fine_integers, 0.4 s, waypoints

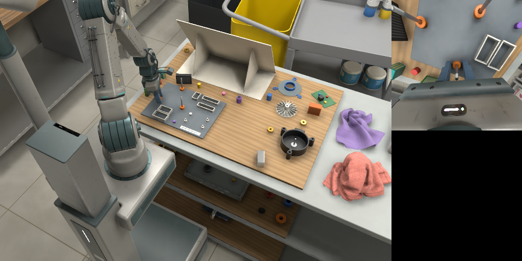R 438 119 35, 7 -14 -99, -89 -45 0, 28. Base. Camera -474 -606 1180, 55 33 -77, 48 -88 -3
43810,11875,3537,26004,-15955,2080,2841,0,0,0

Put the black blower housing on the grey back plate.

43853,11839,4831,26031,-15983,1959,3342,18,1,0
